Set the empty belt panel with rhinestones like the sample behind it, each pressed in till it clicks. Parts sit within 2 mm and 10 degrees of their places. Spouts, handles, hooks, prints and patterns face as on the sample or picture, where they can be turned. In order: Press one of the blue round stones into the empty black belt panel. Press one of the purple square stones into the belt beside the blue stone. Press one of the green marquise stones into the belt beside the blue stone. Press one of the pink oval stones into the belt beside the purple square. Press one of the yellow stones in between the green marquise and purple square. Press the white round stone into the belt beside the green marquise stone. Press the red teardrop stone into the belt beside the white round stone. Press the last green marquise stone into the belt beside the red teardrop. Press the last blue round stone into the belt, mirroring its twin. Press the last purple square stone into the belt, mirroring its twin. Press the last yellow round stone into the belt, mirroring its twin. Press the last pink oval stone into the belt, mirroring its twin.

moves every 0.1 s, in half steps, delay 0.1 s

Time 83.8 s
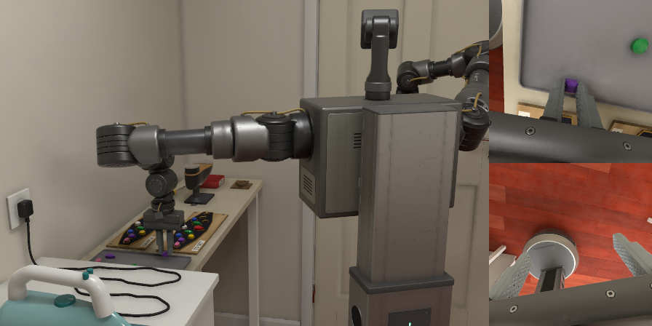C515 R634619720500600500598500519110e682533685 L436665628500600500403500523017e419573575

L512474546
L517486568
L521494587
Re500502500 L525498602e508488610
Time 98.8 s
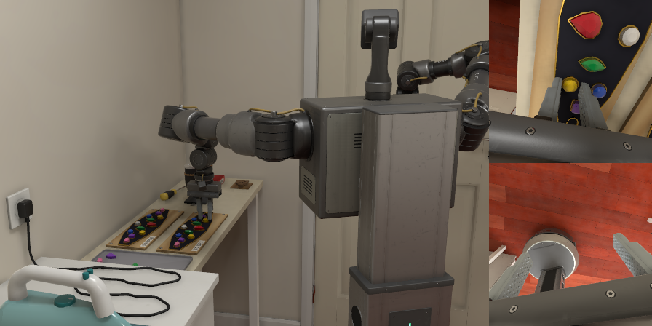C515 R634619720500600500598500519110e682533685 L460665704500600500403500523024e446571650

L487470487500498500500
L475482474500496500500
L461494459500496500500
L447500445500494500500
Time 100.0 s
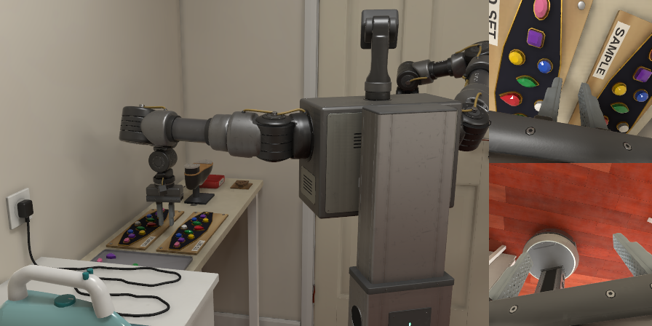C515 R634619720500600500598500519110e682533685 L427660668500600500401500514024e422568610

L425500422500494500500
L425500419
L426500420498496501500
L426500420498494501500
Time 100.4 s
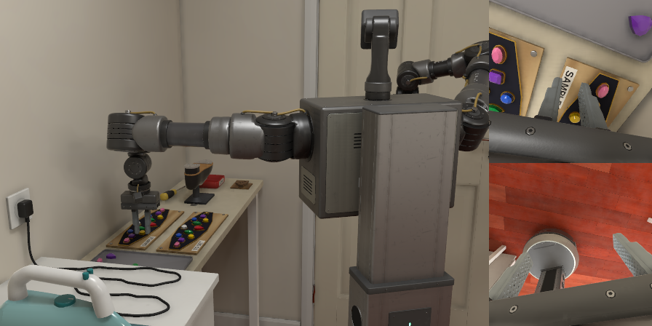C515 R634619720500600500598500519110e682533685 L412660653501600500401500511024e419569597

L426500420500494500500
L430500425500494500500
L436500433498494501500
L446504443498494501500
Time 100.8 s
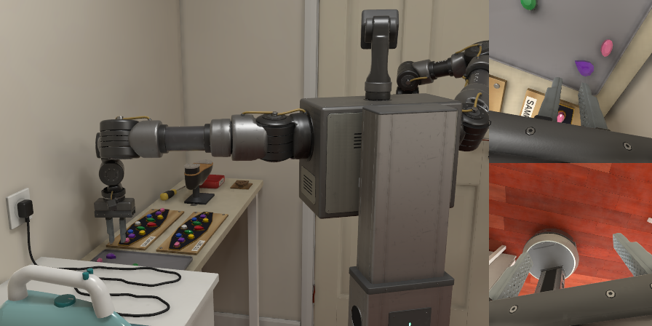C515 R634619720500600500598500519110e682533685 L397660637501600500400501506024e418571584

L460510458
L474516472501496502500
L484516482
L493510490
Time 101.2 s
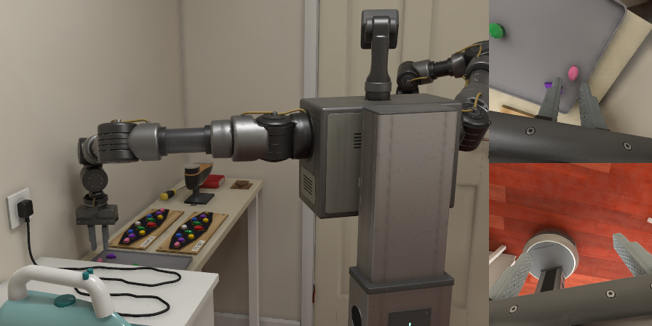C515 R634619720500600500598500519110e682533685 L388662627500600500400500503024e419572579

L499504498
hold
hold
hold
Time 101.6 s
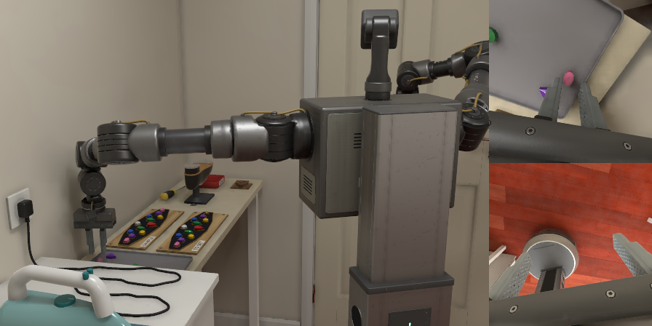C515 R634619720500600500598500519110e682533685 L387664626500600500400500502024e419572579

hold
L502508499500498500500
L504518499500496500500
L504524499500496500500
L502522499
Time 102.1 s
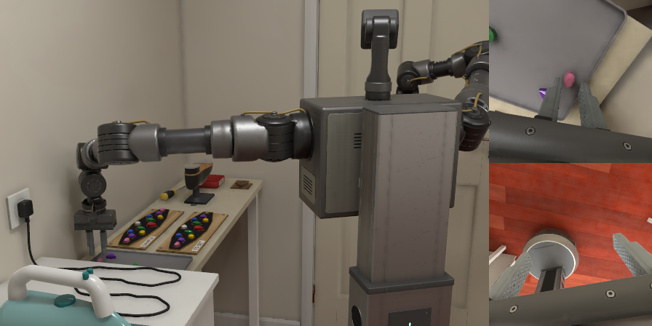C515 R634619720500600500598500519110e682533685 L387665626500600500400500501024e419573579

L500518500
L500512500
L500506500
hold
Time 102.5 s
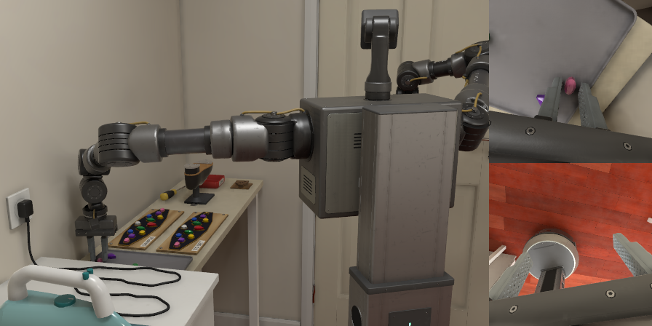C515 R634619720500600500598500519110e682533685 L387670626500600500400500500024e419573580

hold
hold
L500502500499500498476
hold
L503502500500500500500
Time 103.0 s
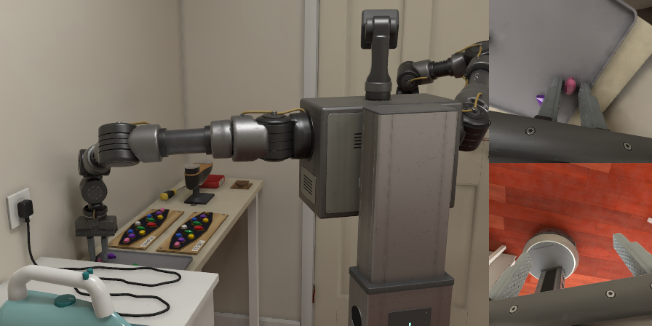C515 R634619720500600500598500519110e682533685 L387670626500600500400500500023e419573581

L503502500
L502494499
L500480500
L502468503
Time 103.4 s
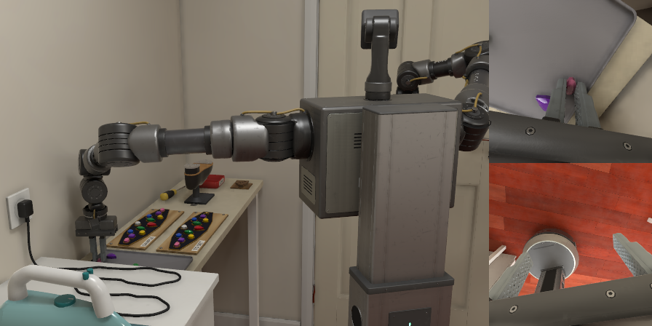C515 R634619720500600500598500519110e682533685 L387669625500600500400500500013e419573580

L507460510
L516464521500502500500
L528474537500504500500
L539486554500506500500
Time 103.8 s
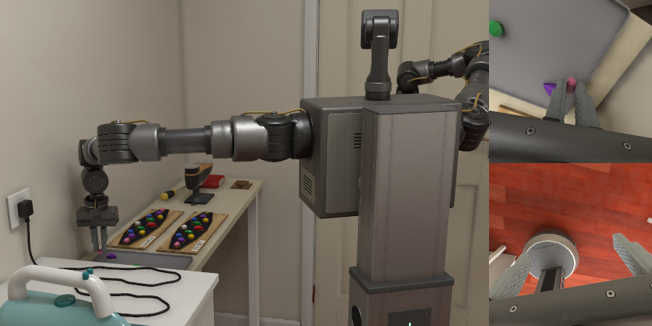C515 R634619720500600500598500519110e682533685 L389662628500600501400500501013e419572579

L551494569499506498500e501488547
L559498581499506498500e502486562
L564498587500506500500e504488568
L568498589500506500500
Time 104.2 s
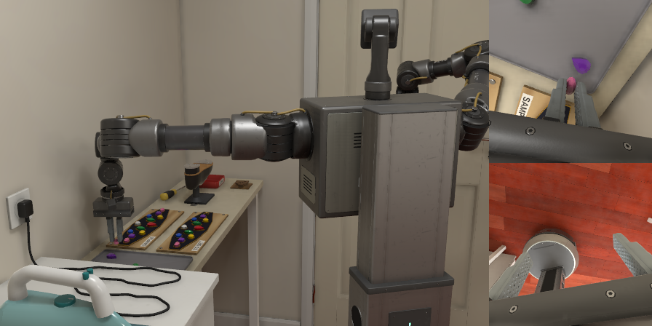C515 R634620720500600500598500519110e682533685 L401660644500600500400500505013e419570592

L567500587500506500500
L568502589500506500500
L565500589
L565500589500504500500
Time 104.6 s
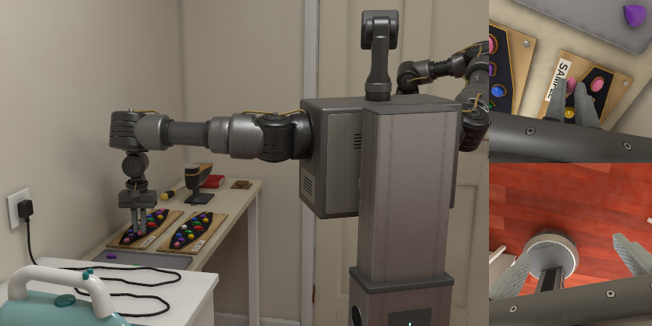C515 R634619720500600500598500519110e682533685 L415660663500600500400500510013e422569610

L567498590502506499500e530492585
L568498589502506499500
L567498590500506500500
L565502589500506500500
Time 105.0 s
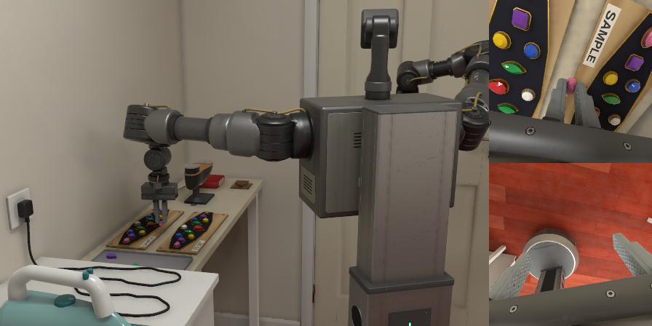C515 R634619720500600500598500519110e682533685 L429660682500600500401500513013e430568629

L565500589500506500500
L567500587500506500500
L565498589
L564498587503504500500
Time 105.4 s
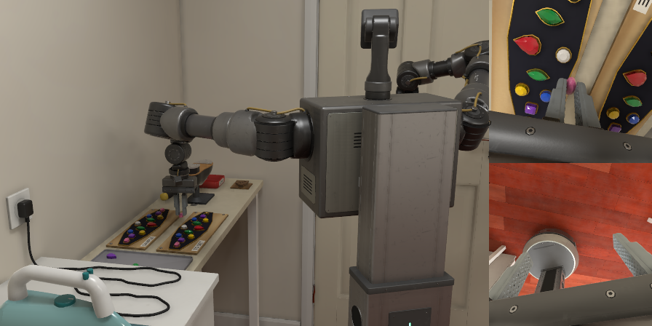C515 R634619720500600500598500519110e682533685 L442660699500600499401500517013e439569643

L559500581501506502500
L552502568500506500500
L541502554500506500500
L529506541503506500500
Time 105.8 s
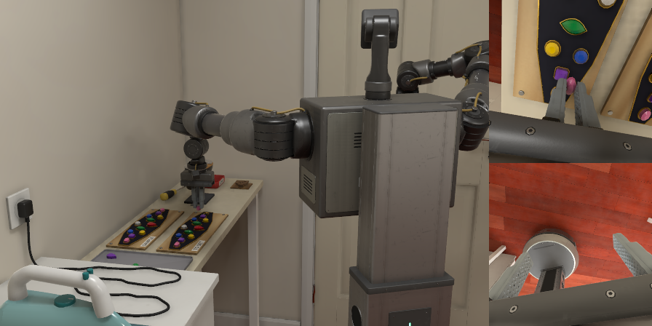C515 R634620720500600500598500519110e682533685 L456660718500600499402500521013e460572661

L517514525
L509514511500502500500
L504508505
hold
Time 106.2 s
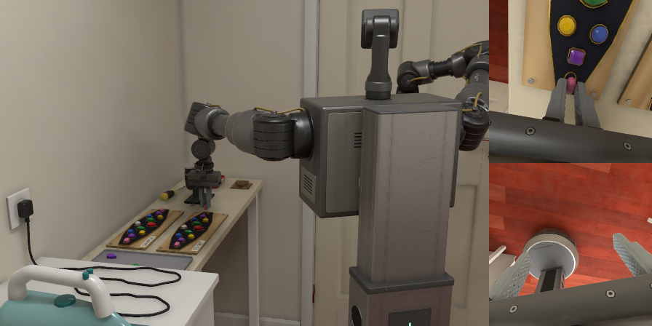C515 R634619720500600500598500519110e682533685 L459662722500600500403500524013e465574664

hold
hold
L500508500500498500500
L500518503500496500500
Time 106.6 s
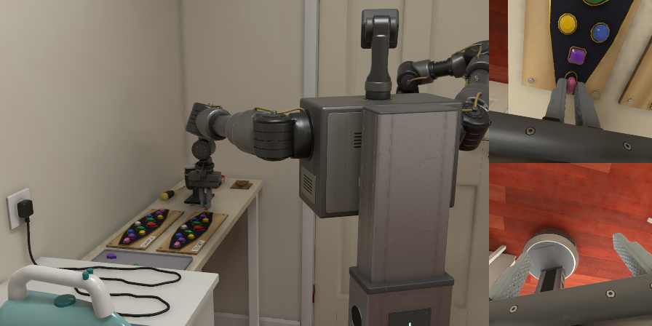C515 R634619720500600500598500519110e682533685 L459663723500600500403500524013e465574665

L500522503
L500518500
L499516498
L499518498
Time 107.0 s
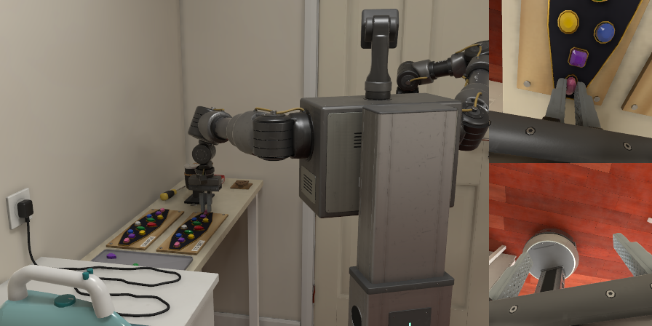C515 R634620720500600500598500519110e682533685 L459667723500600500402500522013e467577666

L500522500
L500532500
L500534500
L500530500e502508499
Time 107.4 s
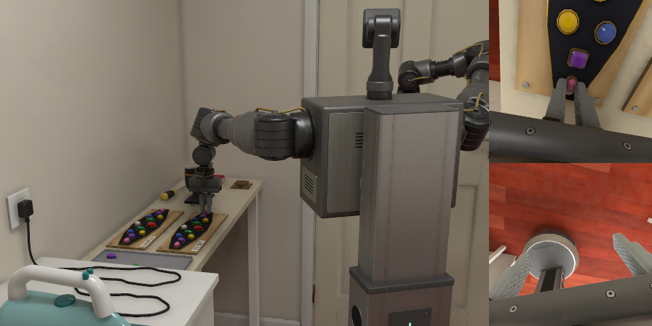C515 R635619719500600500598500519110e682533685 L459668723500600501402499522013e468579666

L499514498
L499498498
L500494500
hold
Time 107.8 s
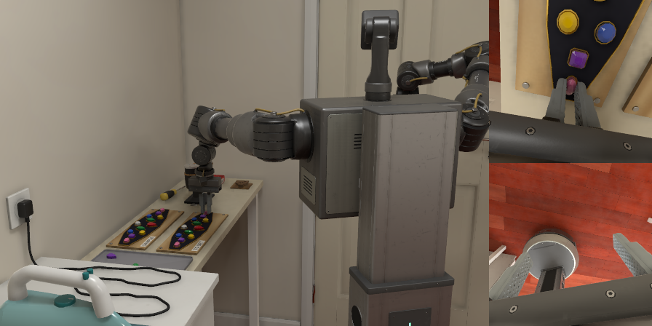C515 R634620720500600500598500519110e682533685 L459668723500600500402500522013e467577666

L500494500
hold
L500494500500500500510
L500494500500500500509
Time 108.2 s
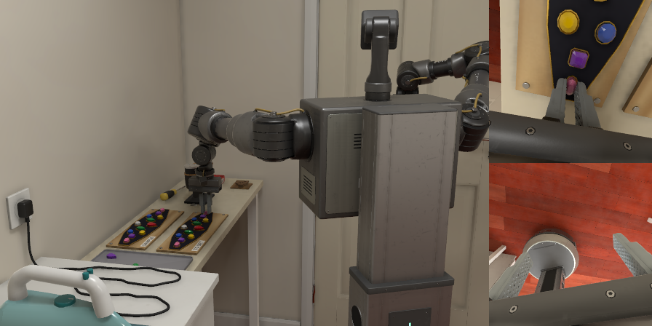C515 R634619720500600500598500519110e682533685 L459668723500600500402500522013e467577666

hold
hold
L499500498
L499492498
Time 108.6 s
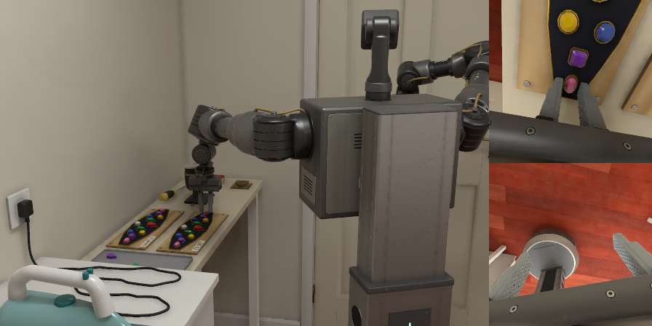C515 R634619720500600500598500519110e682533685 L459667723500600500402500522022e467576666

L500478497
L506462485
L511448469
L520444444e429448451
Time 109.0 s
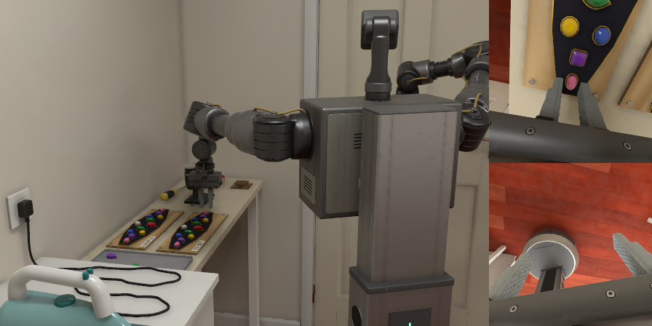C515 R634620720500600500598500519110e682533685 L460661721500600500402500522022e464573664

L528446425e427438440
L531448413e435438439
L535450410e445448441
L533454412e456450446
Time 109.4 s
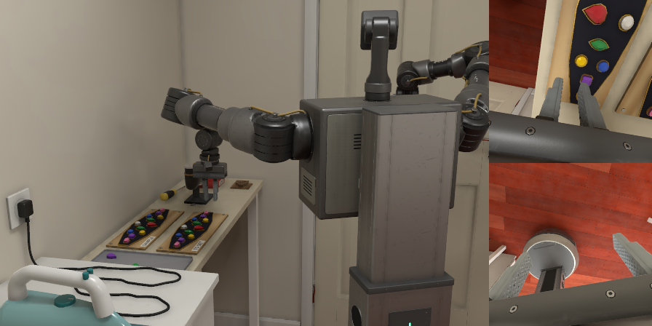C515 R634619720500600500598500519110e682533685 L466649705500600501402499522022e449561652

L533458412e463454448
L533460412e471458452
L533464414e477458457
L526472429e484466467
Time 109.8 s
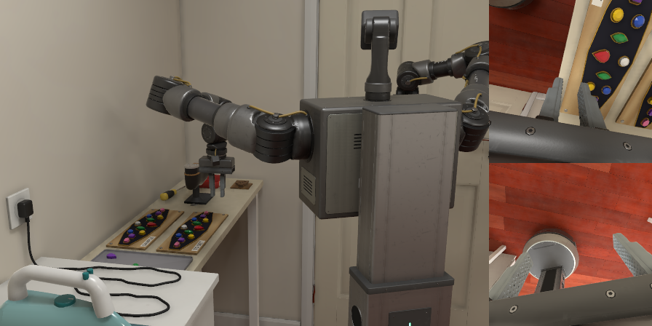C515 R634620720500600500598500519110e682533685 L473640687500600501402499522022e441551641

L519482450e490478477
L511492474e494492489
L504498492
hold
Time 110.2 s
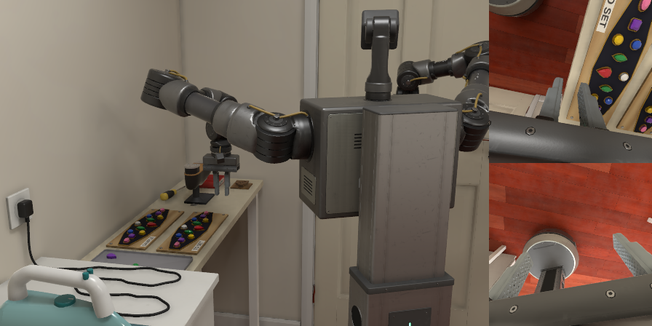C515 R634619720500600500598500519110e682533685 L476637678500600500402500522022e438546635

hold
hold
hold
hold
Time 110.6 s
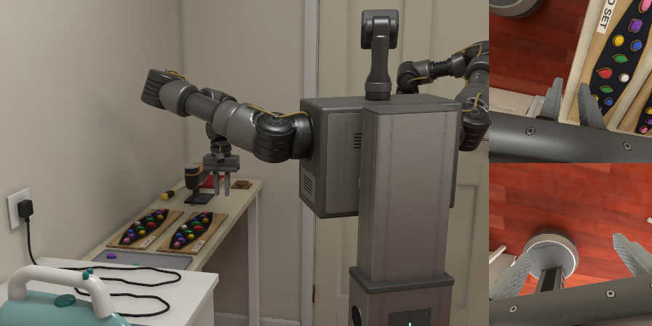C515 R634619720500600500598500519110e682533685 L476637677500600500402500522022e438546636

hold
hold
hold
hold
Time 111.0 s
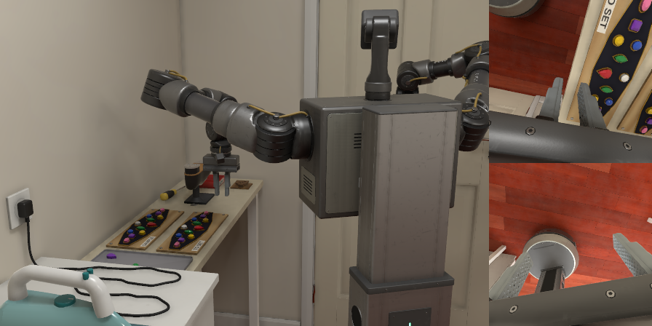C515 R634619720500600500598500519110e682533685 L476637678500600500402500522022e438546636

done
